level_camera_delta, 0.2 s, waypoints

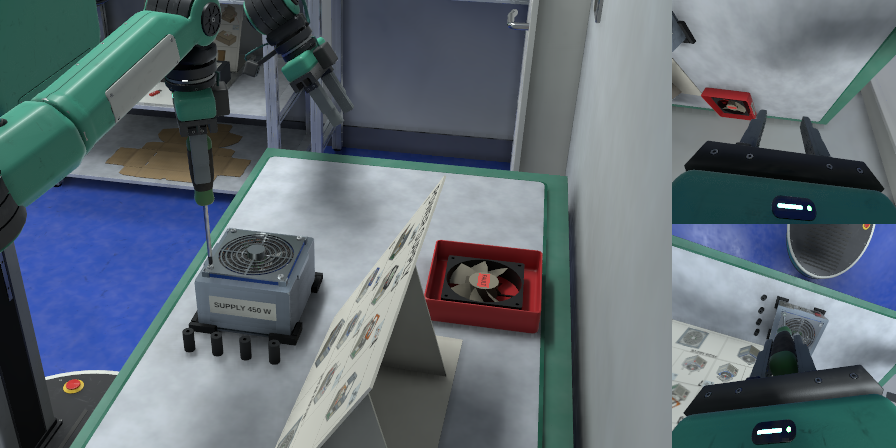R -184 527 1025, 1 100 0, -25 0 97, 29. L 6 593 1362, 54 82 -17, 30 0 95, 50. Base. Camera 795, 0 52 86, 100 0 0

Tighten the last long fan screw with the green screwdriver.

R500504501500481500471 L500500500 B500500500
